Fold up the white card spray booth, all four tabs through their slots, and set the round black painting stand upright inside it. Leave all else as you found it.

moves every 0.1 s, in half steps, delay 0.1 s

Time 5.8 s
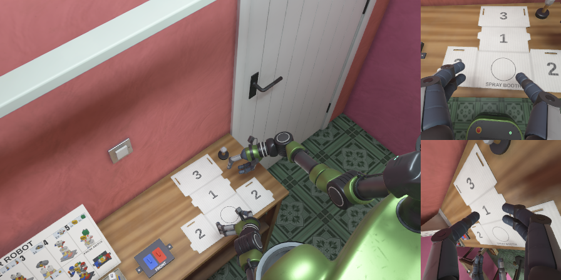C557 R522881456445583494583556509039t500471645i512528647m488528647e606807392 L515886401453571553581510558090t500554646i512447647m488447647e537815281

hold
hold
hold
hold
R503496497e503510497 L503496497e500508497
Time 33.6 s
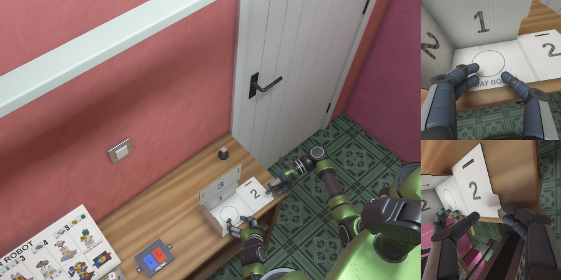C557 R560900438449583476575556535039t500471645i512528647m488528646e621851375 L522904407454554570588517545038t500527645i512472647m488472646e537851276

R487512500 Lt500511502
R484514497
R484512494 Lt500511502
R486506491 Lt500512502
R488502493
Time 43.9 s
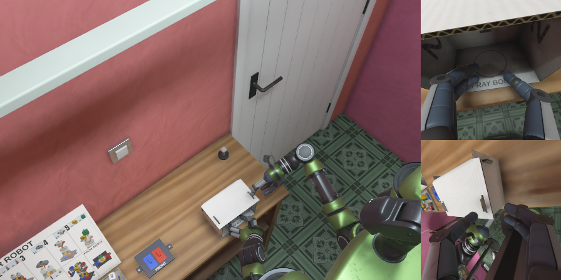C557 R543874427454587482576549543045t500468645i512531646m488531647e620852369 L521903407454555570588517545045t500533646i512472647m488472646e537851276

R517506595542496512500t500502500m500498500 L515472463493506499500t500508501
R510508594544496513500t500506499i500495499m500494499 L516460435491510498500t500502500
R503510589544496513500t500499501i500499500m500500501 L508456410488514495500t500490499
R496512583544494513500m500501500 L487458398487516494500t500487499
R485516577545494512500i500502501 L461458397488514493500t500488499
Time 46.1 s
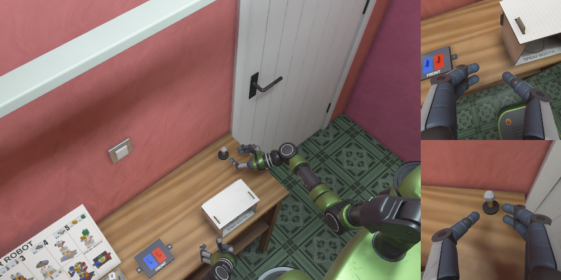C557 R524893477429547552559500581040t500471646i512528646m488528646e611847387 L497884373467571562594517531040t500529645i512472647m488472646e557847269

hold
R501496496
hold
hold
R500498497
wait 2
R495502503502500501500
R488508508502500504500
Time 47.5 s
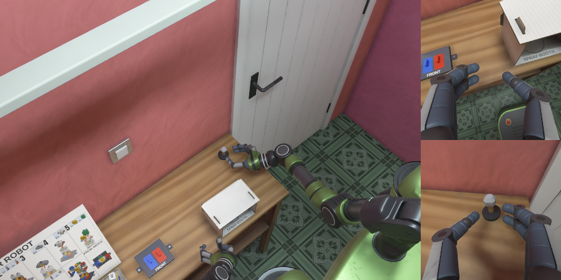C557 R518896481426541554559500581040t500471646i512528646m488528646e607844393 L497884373467571562594517531040t500529645i512472647m488472646e557847269

R476514516
R488506508505500504500
hold
hold
hold
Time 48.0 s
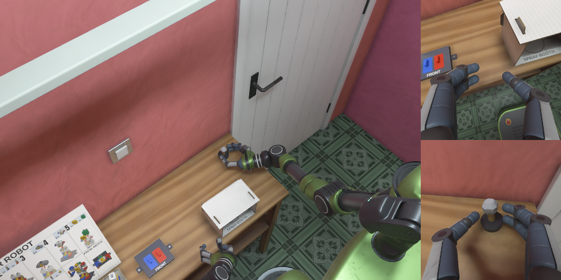C557 R513900485424534555559500581040t500471646i512528646m488528646e602840401 L497884373467571562594517531040t500529645i512472647m488472646e558848269

hold
R496500502t500505500i500495500m500495500
R491502505498500499500
R489500507t500505500
R492498506t500506500i500495500m500495500
R496498502t500505500i500495500m500495500
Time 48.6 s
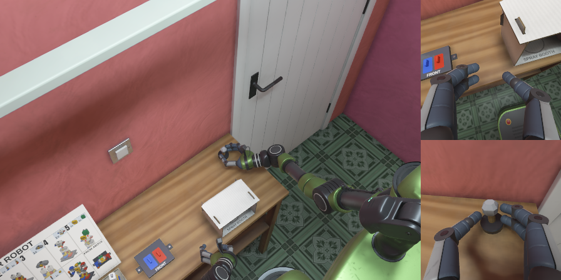C557 R512900486424535555559500581031t500476646i512524646m488524646e601838403 L497884373467571562594517531040t500529645i512472647m488472646e557848269

Rt500506500
Rt500506500i500495500m500495500
Rt500505500i500495500m500495500
Rt500501500i500499500
Ri500500499m500495500
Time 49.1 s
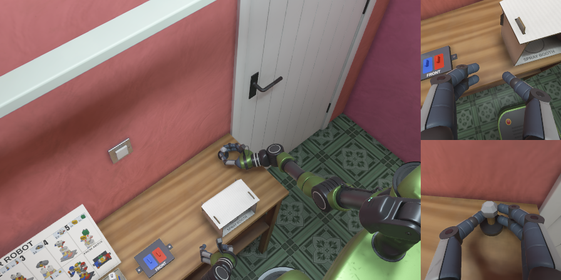C557 R511900486424535555559500581019t500483646i512519647m488518646e600838404 L497884373467571562594517531040t500529645i512472647m488472646e558848269

Rt500499499i500500499m500495500
hold
R503494497m500495500
R504488495t500503499i500499499m500499499
R511476491t500505499i500497499m500499499
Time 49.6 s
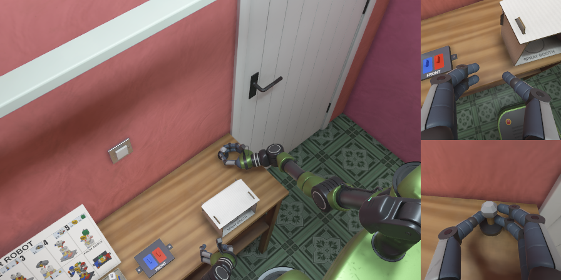C557 R511900486424535555559500581018t500481645i512520646m488512647e600838403 L497884373467571562594517531040t500529645i512472647m488472646e557848269

R517462483
R538460467500496500500i500498500
R566468443498492499500i500497500m500498500
R590480427498486499500m500498499
R602486416500480497500t500503499i500495499m500497499
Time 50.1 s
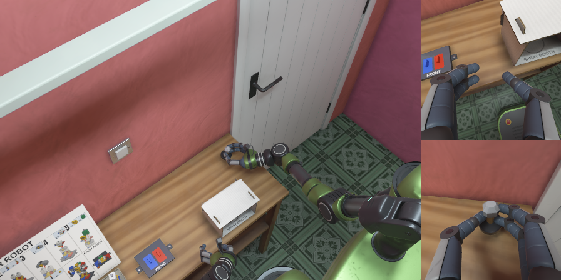C557 R517894481423535553557500582014t500485645i512519646m488512646e607844393 L497884373467571562594517531040t500529645i512472647m488472646e558848269

R605490413500476497500t500504499
R603494409500476497500
R598498405498480499500
R591498398498486499500i500495499
R580500392498492499500
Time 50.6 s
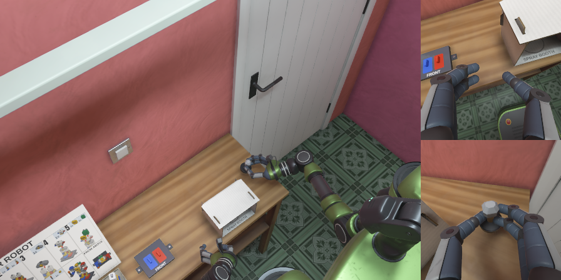C557 R538892462417538541544500590012t500485645i512518647m488511646e619851375 L497884373467571562594517531040t500529645i512472647m488472646e557848269

R568500382498496496500
R553502375
R540502369
R525504367498500499500
R511506366
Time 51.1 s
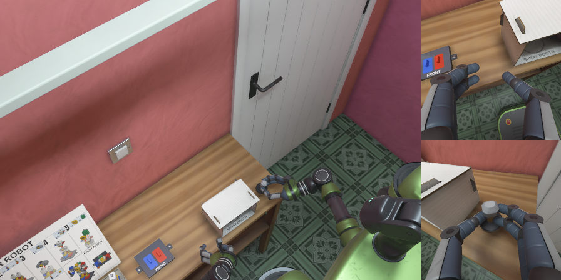C557 R552893438417540538541500591012t500485645i512518647m488511646e627853351 L497884373467571562594517531040t500529645i512472647m488472646e557848269

R489508368498502499500
R465510374500506500500
R438510390500512500500
R416510414500520500500
R412508439500524500500
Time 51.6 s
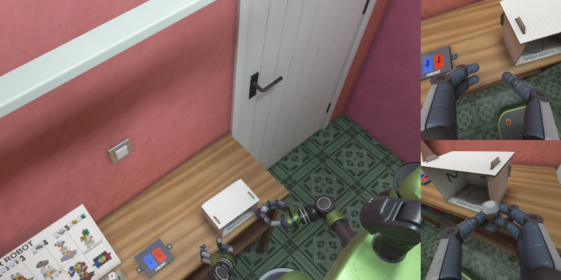C557 R546895409419541542546500589012t500485645i512518647m488511646e643847330 L497884373467571563594517531040t500529645i512472647m488472646e557848269

R427504465499524502500
R453500481499516502500
R474500494 L500500500
hold
hold
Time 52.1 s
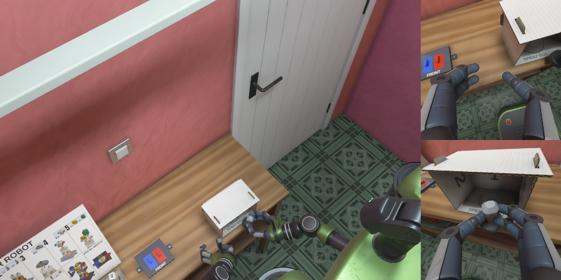C557 R535895403425542552557500582012t500485645i512518647m488511646e651847337 L497884373467571562594517531040t500529645i512472647m488472646e557848269

R500498500
hold
R500498500i500495498
R492500504502502501500
R482500509502506501500
R463500519503510503500
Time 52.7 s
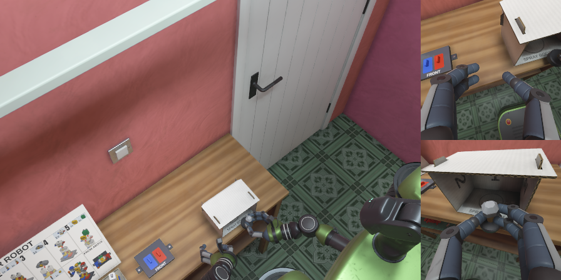C557 R534895403425541552557500582012t500485645i512518646m488511646e650847337 L497884373467571562594517531040t500529645i512472647m488472646e557848269

R450502526503512503500
R438502534503514503500
R437506538503512503500
R442506538502510501500
R453510534502506501500
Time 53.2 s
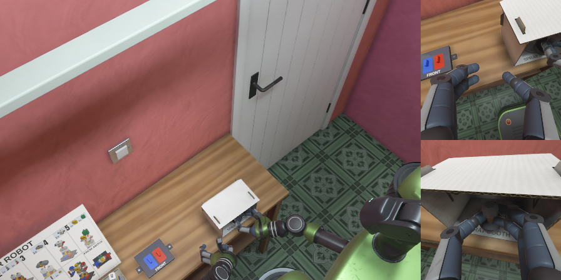C557 R522896410429538559564500577012t500485645i512518646m488511646e644850345 L497884373467571562594517531040t500529645i512472647m488472646e557848269

R468512525
R481512516
R494510508
R497506503
hold
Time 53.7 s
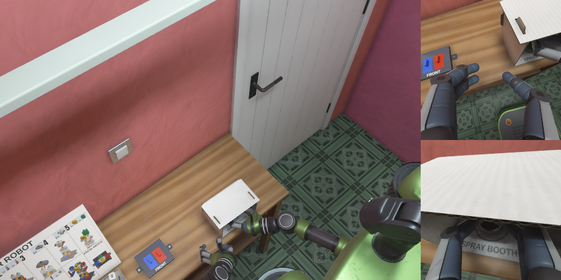C557 R517899415430538561566499575012t500485645i512518646m488511646e637852350 L497884373467571562594517531040t500529645i512472647m488472646e557848269

hold
R500500500
hold
hold
R501500498
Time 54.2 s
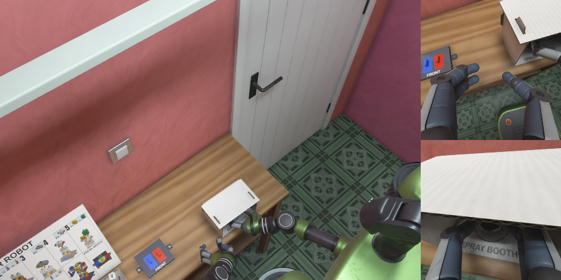C557 R516899415430538561566499575012t500485645i512518646m488511646e637852350 L497884373467571562594517531040t500529645i512472647m488472646e557848269

Rt500502500i500497499m500499500
Rt500501500i500499500m500500501
Rt500499500i500502500m500502500
Rt500497500i500503500m500503500
Rt500496500i500504500m500504500
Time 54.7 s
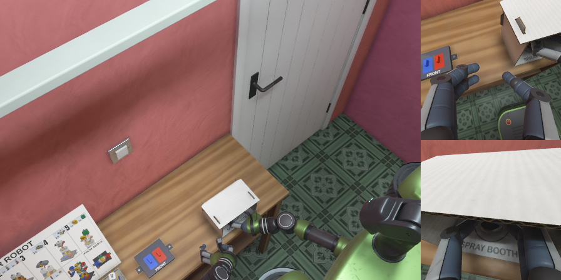C557 R516899415430538561566499575015t500483645i512519647m488512646e637852350 L497884373467571562594517531040t500529645i512472647m488472646e557848269

Rt500491500i500508500m500511500
Rt500490500i500509500m500513500
Ri500505500m500512500
Rt500495500
hold
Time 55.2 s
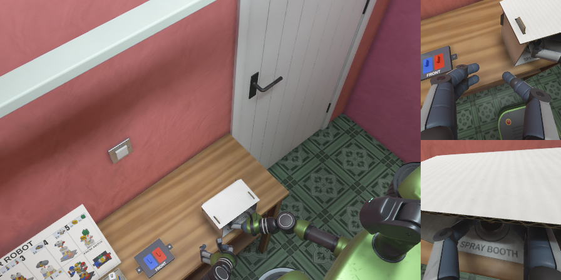C557 R517899415430538561566499575037t500472646i512527647m488526646e637852350 L497884373467571562594517531040t500529645i512472647m488472646e557848269

R507498495
R514496486
R530494473498500499500
R543490461497498497500
R560484451497494495500
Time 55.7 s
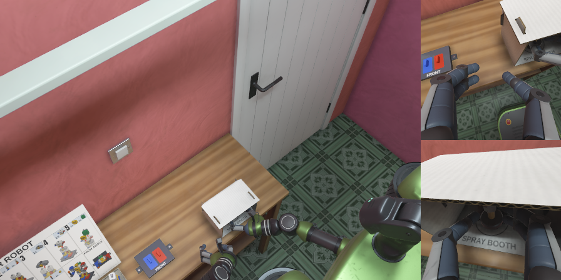C557 R519899412431539561566500575039t500472646i512527647m488527646e639852349 L497884373467571562594517531040t500529645i512472647m488472646e557848269

R575480442494490492500
R583476442492484488500
R583474447489478485500
R569476459489478485500
R550482472490482487500
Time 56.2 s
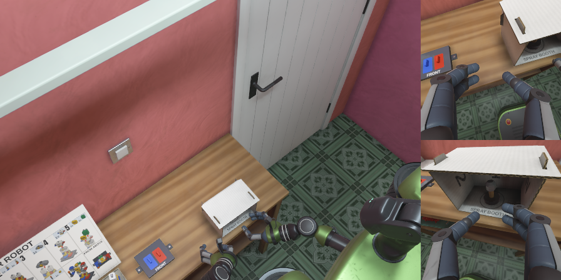C557 R535895400428547551557499582039t500472646i512527647m488527646e652847339 L497884373467571563594517531040t500529645i512472647m488472646e557848269

R530488483495488491500
R514494493497494495500
hold
hold
R500500500
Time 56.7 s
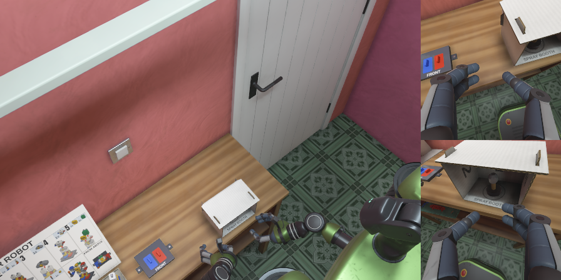C557 R540893397428553544552500586039t500472646i512527647m488527646e654845333 L497884373467571562594517531040t500529645i512472647m488472646e557848269

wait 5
R499500502
hold
hold
hold
hold
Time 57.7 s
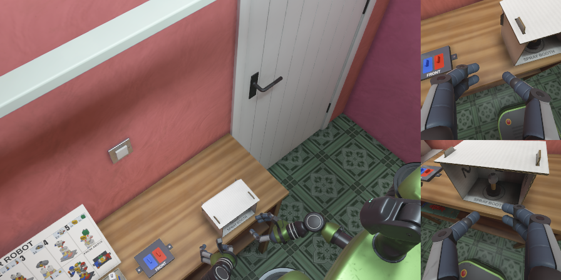C557 R540893398428553544552500586039t500472646i512527647m488527646e653845333 L497884373467571562594517531040t500529645i512472647m488472646e557848269

hold
hold
hold
hold
hold
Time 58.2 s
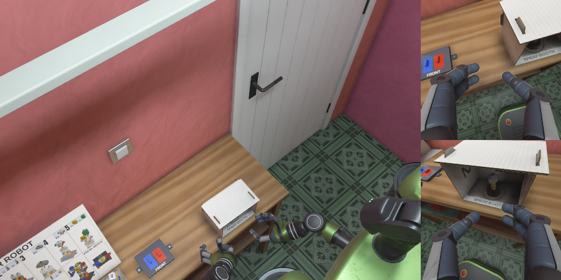C557 R540893398428553544552500586039t500472646i512527647m488527646e653845333 L497884373467571562594517531040t500529645i512472647m488472646e557848269

done
